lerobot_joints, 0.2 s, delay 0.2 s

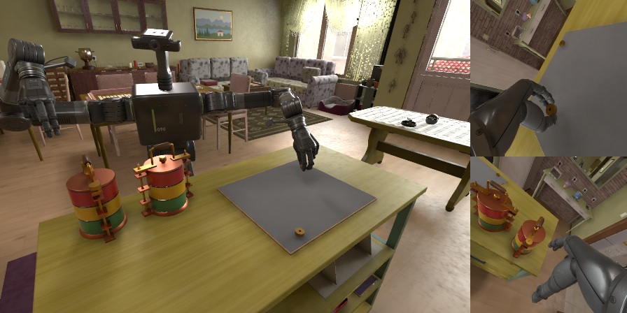R joints 107 83 -45 119 101 -100 25, 368 -353 275, 0 0 -100, 97 25 0, 96, tips 15 -12 123, 24 105 124, 6 106 125, -10 40 66, -22 39 60. L joints 127 80 -110 107 72 -62 19, 519 444 92, 3 21 -98, -99 13 0, 19, tips 15 -29 124, 24 -63 126, 6 -63 125, -10 -42 56, -22 -41 51. Torso joints 169. Base. Camera 1186 -70 508, -85 30 -43, 33 94 1
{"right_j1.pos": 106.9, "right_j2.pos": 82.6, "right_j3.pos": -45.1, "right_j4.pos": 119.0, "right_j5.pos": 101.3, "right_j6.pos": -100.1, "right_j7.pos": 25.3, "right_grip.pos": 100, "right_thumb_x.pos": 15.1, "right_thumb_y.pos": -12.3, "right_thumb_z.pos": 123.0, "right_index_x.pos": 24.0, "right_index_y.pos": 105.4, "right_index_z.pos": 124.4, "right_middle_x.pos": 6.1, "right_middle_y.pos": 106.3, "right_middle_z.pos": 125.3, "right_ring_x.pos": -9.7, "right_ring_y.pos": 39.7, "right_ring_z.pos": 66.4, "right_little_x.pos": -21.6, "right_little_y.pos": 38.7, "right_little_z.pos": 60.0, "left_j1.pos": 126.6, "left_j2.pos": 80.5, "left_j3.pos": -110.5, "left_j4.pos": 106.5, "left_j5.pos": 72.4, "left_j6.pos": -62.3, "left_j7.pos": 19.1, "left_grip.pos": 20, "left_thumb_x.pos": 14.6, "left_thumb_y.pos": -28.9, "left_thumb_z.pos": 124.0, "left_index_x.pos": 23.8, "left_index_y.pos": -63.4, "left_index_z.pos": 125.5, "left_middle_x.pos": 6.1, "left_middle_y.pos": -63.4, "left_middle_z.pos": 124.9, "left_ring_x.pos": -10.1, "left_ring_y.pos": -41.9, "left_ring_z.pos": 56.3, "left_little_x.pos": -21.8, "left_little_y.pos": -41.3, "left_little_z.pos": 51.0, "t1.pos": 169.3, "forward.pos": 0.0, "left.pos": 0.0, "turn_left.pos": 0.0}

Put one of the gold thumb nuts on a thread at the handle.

{"right_j1.pos": 106.9, "right_j2.pos": 82.6, "right_j3.pos": -45.0, "right_j4.pos": 118.9, "right_j5.pos": 101.3, "right_j6.pos": -100.2, "right_j7.pos": 25.3, "right_grip.pos": 100, "right_thumb_x.pos": 14.9, "right_thumb_y.pos": -12.0, "right_thumb_z.pos": 123.1, "right_index_x.pos": 24.1, "right_index_y.pos": 105.4, "right_index_z.pos": 124.3, "right_middle_x.pos": 6.0, "right_middle_y.pos": 106.3, "right_middle_z.pos": 125.3, "right_ring_x.pos": -9.7, "right_ring_y.pos": 39.7, "right_ring_z.pos": 66.9, "right_little_x.pos": -21.3, "right_little_y.pos": 38.9, "right_little_z.pos": 60.3, "left_j1.pos": 131.7, "left_j2.pos": 70.9, "left_j3.pos": -110.9, "left_j4.pos": 114.5, "left_j5.pos": 72.5, "left_j6.pos": -68.8, "left_j7.pos": 33.8, "left_grip.pos": 4, "left_thumb_x.pos": 15.4, "left_thumb_y.pos": -46.6, "left_thumb_z.pos": 118.4, "left_index_x.pos": 22.3, "left_index_y.pos": -53.8, "left_index_z.pos": 122.5, "left_middle_x.pos": 6.1, "left_middle_y.pos": -54.9, "left_middle_z.pos": 121.9, "left_ring_x.pos": -10.7, "left_ring_y.pos": -43.1, "left_ring_z.pos": 55.6, "left_little_x.pos": -21.6, "left_little_y.pos": -41.7, "left_little_z.pos": 51.0, "t1.pos": 169.0, "forward.pos": 0.0, "left.pos": 0.0, "turn_left.pos": 0.0}
